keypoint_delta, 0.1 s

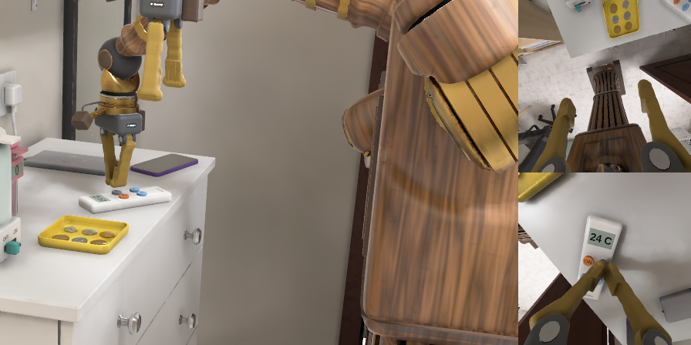R -216 404 1340, 1 100 0, -63 1 77, 0. L -111 180 1037, 0 100 0, 16 0 99, 100. Camera 448, 2 27 96, 100 -8 0

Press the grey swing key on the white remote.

R501494500502500496496500503 L500500500500500500500500500
